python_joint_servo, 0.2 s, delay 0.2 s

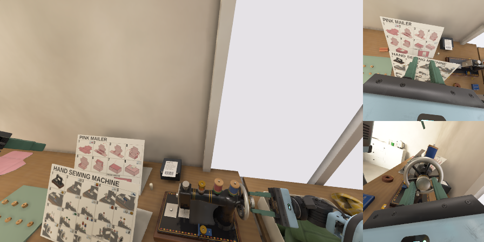R joints 29 65 -44 94 -16 63 -145, 385 -259 995, 12 99 0, 83 -10 55, 42. L joints 55 109 -22 128 -77 59 19, 374 413 1255, 66 -15 -73, -23 -97 0, 30. Torso joints 509. Base. Camera 116 2 1464, 89 2 -45, 2 -100 0
right.servo_j([0.504, 1.137, -0.763, 1.632, -0.282, 1.107, -2.528])
right.gripper.move(0.042)
left.servo_j([0.955, 1.910, -0.390, 2.239, -1.343, 1.023, 0.327])
left.gripper.move(0.030)
torso.move(0.509)
base.move(0.000, 0.000, 0.000)

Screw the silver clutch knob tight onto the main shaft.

right.servo_j([0.446, 1.105, -0.668, 1.629, -0.343, 1.126, -2.856])
right.gripper.move(0.030)
